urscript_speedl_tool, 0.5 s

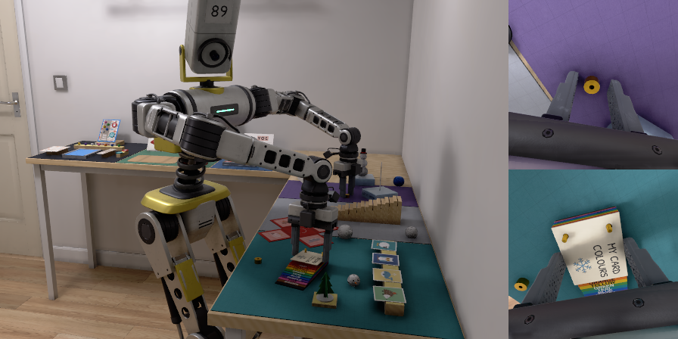R 137 477 1082, -4 100 -8, 87 0 -49, 69. L 337 496 1660, 0 100 0, 75 0 66, 36. Base. Camera 512, 0 24 97, 100 0 0

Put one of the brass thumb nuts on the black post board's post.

speedl(in_tool([-0.003, 0.000, 0.001, -0.01, 0.05, 0.00]), a=5) # right
rq_move(65) # right
speedl(in_tool([0.000, -0.001, 0.002, 0.00, 0.00, -0.01]), a=5) # left
rq_move(236) # left
set_base([0.000, 0.000, 0.000])
